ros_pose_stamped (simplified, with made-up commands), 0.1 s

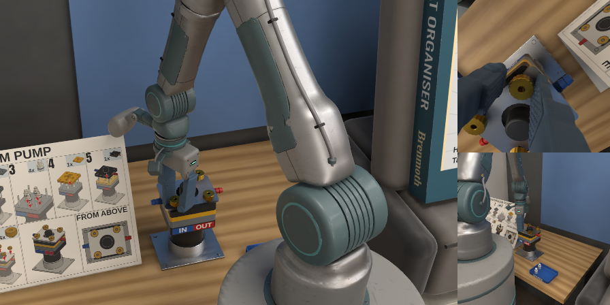R 432 166 182, 0 0 -100, 80 59 0, 31. Base. Camera -619 366 1086, 77 -24 -59, -26 -96 5
pose: {position: {x: 0.4325, y: 0.1658, z: 0.1818}, orientation: {x: 0.451, y: 0.893, z: 0.000, w: 0.000}}
gripper: {position: 0.0310}
base: {forward: 0.0000, left: 0.0000, turn_left: 0.000}

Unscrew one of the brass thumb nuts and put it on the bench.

pose: {position: {x: 0.4356, y: 0.1634, z: 0.1815}, orientation: {x: 0.567, y: 0.824, z: 0.000, w: 0.000}}
gripper: {position: 0.0368}
